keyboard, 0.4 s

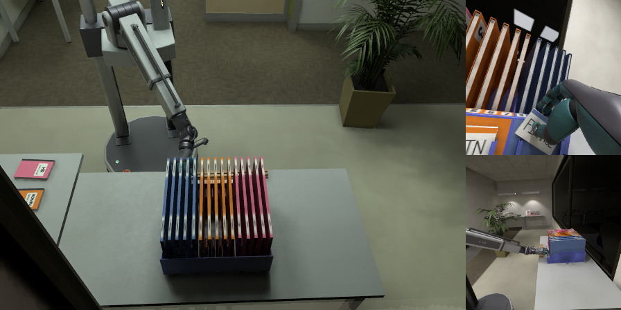R -151 1275 952, 22 58 -78, -38 -69 -62, 26, tips 15 26 122, 24 67 123, 6 67 123, -9 31 78, -18 32 70. Base. Camera 1359, 2 76 65, 100 -3 0

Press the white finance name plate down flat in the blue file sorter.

> d1 r5 s2 i5 q2 l1 x5 thumb 1 1 0
